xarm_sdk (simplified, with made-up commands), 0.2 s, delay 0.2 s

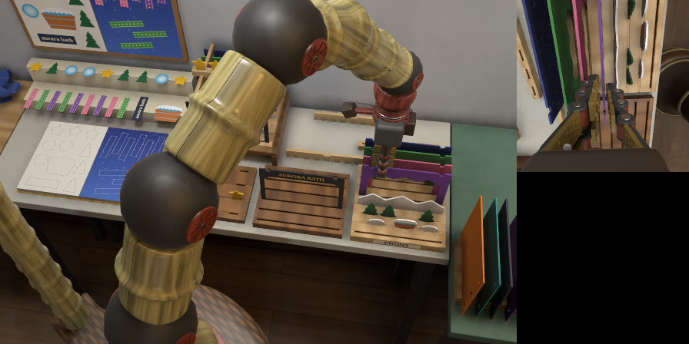R 624 24 132, 0 0 -100, -84 -55 0, 9. Base. Camera -62 -368 1172, 39 45 -81, 70 -71 -6
arm.set_servo_cartesian([623.7, 24.0, 132.1, 179.9, -0.1, -56.6])
arm.set_gripper_position(59)
base.move(0.0, 0.0, 0.0)

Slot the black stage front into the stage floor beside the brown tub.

arm.set_servo_cartesian([623.2, 23.7, 146.9, 180.0, -0.1, -56.6])
arm.set_gripper_position(84)
base.move(0.2, 0.1, 0.0)
